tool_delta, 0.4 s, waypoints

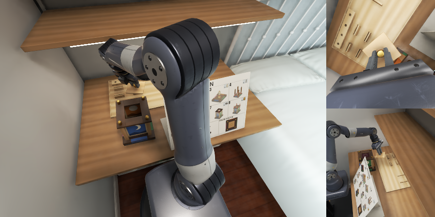R -138 464 500, 15 94 31, 90 0 -44, 21. Base. Camera 655, 0 80 60, 100 0 0

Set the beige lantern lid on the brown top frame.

R450530435507500483479 B500500500
